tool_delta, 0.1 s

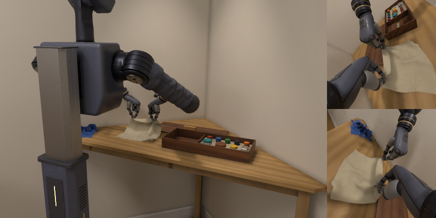R -51 455 1623, 0 100 0, -79 0 61, 0, tips 15 40 123, 17 55 124, 7 45 63, -10 43 56, -22 42 51. L -177 455 1683, 0 100 0, -100 0 4, 0, tips 15 -40 123, 17 -54 124, 6 -45 63, -10 -43 56, -22 -42 51. Base. Camera 550, 0 24 97, 100 -1 0

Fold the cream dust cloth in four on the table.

R491503497t503517493i503484492m500500500r500500500l500500500 L492496497500500500501t502483493i502516493m500500500r500500500l501501501 B500500500
